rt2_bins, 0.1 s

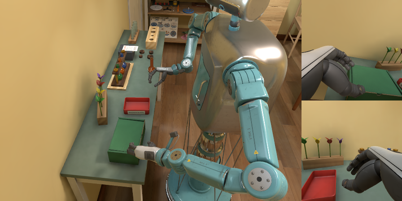R 334 -252 123, 56 47 -68, 81 -50 33, 23, tips 15 28 124, 21 66 125, 4 66 125. L 386 239 175, 20 -80 -57, -98 -21 -6, 56, tips 15 -11 125, 21 -82 125, 4 -82 125. Base. Camera 339 841 962, 1 -74 -67, -100 -1 0

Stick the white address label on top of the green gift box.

0 128 128 128 128 128 128 193 128 128 128 128 128 128 128 128 128 128 128 128 128 128 128 108 128 128 128 128 128 128 128 128 128 129 105 132
